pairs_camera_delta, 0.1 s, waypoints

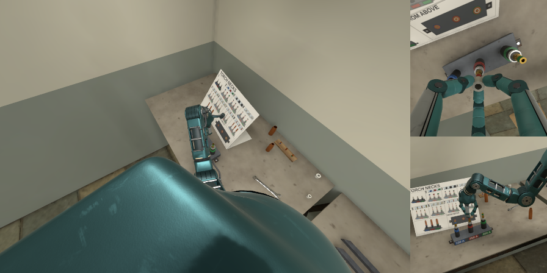R -2 -32 792, 4 49 87, -41 80 -43, 15, tips 0 -17 152, 14 8 152, -12 7 152. Base. Camera 817, 0 -53 -85

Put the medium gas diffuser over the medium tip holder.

position x=-3 y=+7 z=+8 rotation rx=+4.3 ry=+3.9 rz=-2.4 grip=-14 thumb thumb_x=+0 thumb_y=+9 thumb_z=-4 index index_x=-12 index_y=-8 index_z=-7 middle middle_x=+12 middle_y=-7 middle_z=-7 | base forward=+1 left=+0 turn_left=+0.0
